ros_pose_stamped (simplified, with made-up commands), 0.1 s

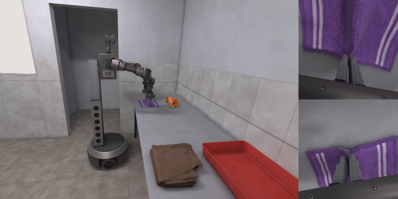R 539 -165 50, 6 0 -100, -100 3 -6, 7. L 546 89 52, 6 0 -100, -100 3 -6, 4. Base. Camera 91 -1797 638, 24 92 -30, 97 -24 4
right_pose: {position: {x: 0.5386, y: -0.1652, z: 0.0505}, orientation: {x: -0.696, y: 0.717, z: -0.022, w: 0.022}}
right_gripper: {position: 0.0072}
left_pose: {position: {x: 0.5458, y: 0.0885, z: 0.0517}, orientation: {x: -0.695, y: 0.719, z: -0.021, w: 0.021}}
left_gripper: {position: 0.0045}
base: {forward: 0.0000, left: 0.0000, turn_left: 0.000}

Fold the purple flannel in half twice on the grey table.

right_pose: {position: {x: 0.5486, y: -0.1652, z: 0.0802}, orientation: {x: -0.695, y: 0.717, z: -0.039, w: 0.038}}
right_gripper: {position: 0.0077}
left_pose: {position: {x: 0.5567, y: 0.0888, z: 0.0819}, orientation: {x: -0.694, y: 0.718, z: -0.038, w: 0.037}}
left_gripper: {position: 0.0024}
base: {forward: 0.0001, left: 0.0000, turn_left: -0.001}
